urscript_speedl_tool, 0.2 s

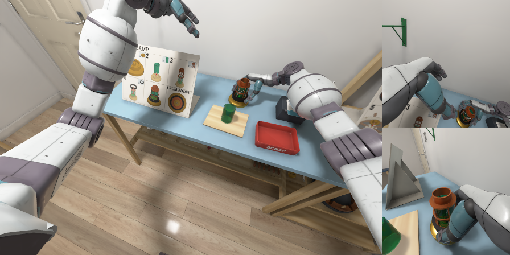R 280 523 655, -58 78 -23, -45 -7 89, 81, tips 22 8 153, 34 109 155, 9 110 154. L 12 197 659, 76 65 2, 3 0 -100, 99, tips 21 2 153, 30 -118 155, 6 -118 154. Base. Camera 569, 0 78 62, 100 0 0

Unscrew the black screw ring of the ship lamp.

speedl(in_tool([0.002, 0.003, 0.001, 0.22, 0.04, -0.31]), a=5) # right
rq_move(115) # right
set_thumb([0.000, 0.000, 0.000]) # right
set_index([-0.005, 0.007, 0.000]) # right
set_middle([0.001, 0.008, 0.004]) # right
speedl(in_tool([0.000, 0.000, 0.000, 0.00, 0.00, 0.00]), a=5) # left
rq_move(43) # left
set_thumb([0.000, 0.000, 0.000]) # left
set_index([0.000, 0.000, 0.000]) # left
set_middle([0.000, 0.000, 0.000]) # left
set_base([0.000, 0.000, 0.00])
